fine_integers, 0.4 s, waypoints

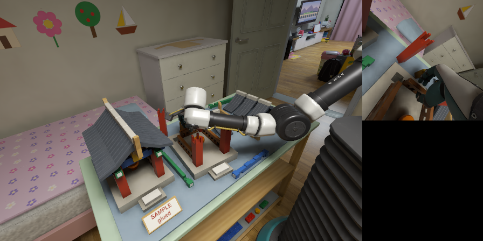R 596 -303 83, -16 -14 -98, 54 -84 3, 24, tips 15 27 124, 24 66 125, 6 66 125, -10 41 63, -22 40 57. Base. Camera 541 341 545, 11 -83 -55, -99 -8 -7
59594,-30270,8316,29175,8492,-2968,2429,1451,2714,12393,2386,6649,12533,608,6636,12499,-990,4067,6320,-2206,4005,5695,0,0,0

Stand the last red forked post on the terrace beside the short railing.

63700,-31083,16848,26841,14705,-1544,4190,1451,1821,12392,2387,7524,12533,608,7528,12499,-988,4063,6578,-2108,3927,5924,-2,-2,-1
